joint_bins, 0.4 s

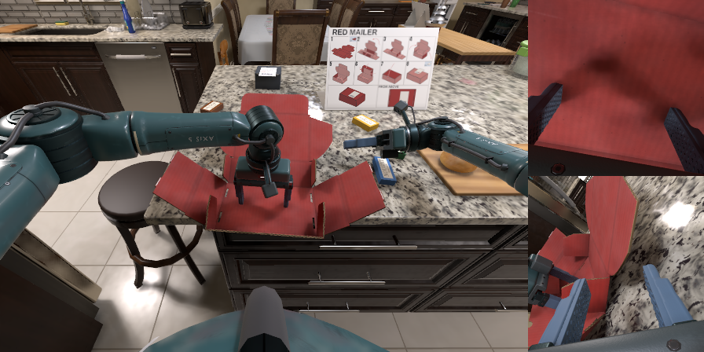R joints 75 43 -89 47 -13 73 -64, 608 -226 999, 17 95 -26, 76 -30 -58, 52. L joints 88 13 -97 85 -94 82 -112, 472 2 930, 4 0 -100, 9 100 0, 99. Torso joints 414. Base. Head 0 43. Camera 109 1 1348, 73 0 -68, 0 -100 0

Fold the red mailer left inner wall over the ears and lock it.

126 100 127 102 140 119 189 139 128 128 128 128 128 128 128 232 128 128 128 128 128 128
